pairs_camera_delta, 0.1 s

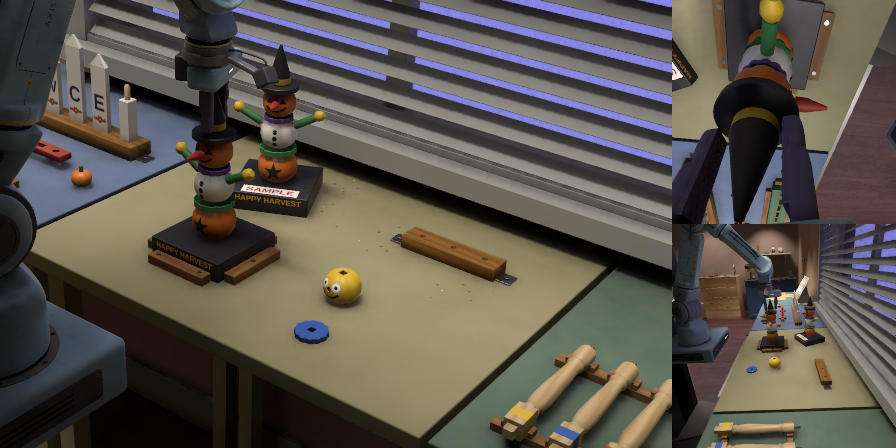R -176 -141 1545, -5 88 46, -28 43 -86, 43. Camera 817, 5 -88 -46

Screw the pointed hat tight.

position x=+3 y=+1 z=+0 rotation rx=+0.6 ry=-9.7 rz=-5.1
